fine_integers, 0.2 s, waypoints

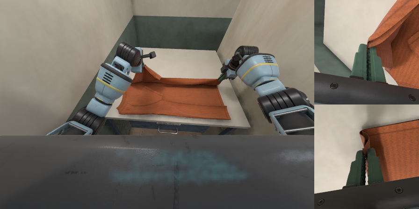R 645 -422 233, 24 4 -97, -97 8 -23, 6. L 642 88 344, 71 -11 -69, -69 4 -72, 3. Base. Head 0 54. Camera 93 0 714, 58 0 -81, 0 -100 0
64499,-42215,23285,-19962,21508,-1992,590,64184,8758,34438,-16964,18520,-8347,319,0,0,0,-6,9502

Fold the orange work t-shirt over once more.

64697,-43798,23285,-19735,21808,-2129,713,65487,7079,34538,-16756,18780,-8451,80,-1075,-22,214,9,9495
